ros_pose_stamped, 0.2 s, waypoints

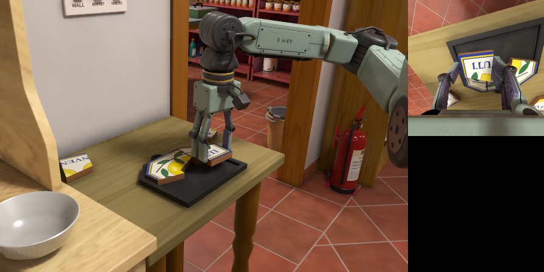R 618 22 55, 1 0 -100, 16 99 0, 64. Base. Camera 152 593 409, 60 -69 -41, -74 -67 4
pose: {position: {x: 0.6185, y: 0.0221, z: 0.0548}, orientation: {x: 0.079, y: 0.997, z: 0.000, w: 0.005}}
gripper: {position: 0.0644}
base: {forward: 0.0000, left: 0.0000, turn_left: 0.000}

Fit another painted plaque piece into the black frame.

pose: {position: {x: 0.6051, y: 0.0142, z: 0.0525}, orientation: {x: 0.028, y: 1.000, z: 0.000, w: 0.000}}
gripper: {position: 0.0551}
base: {forward: -0.0001, left: 0.0000, turn_left: 0.000}
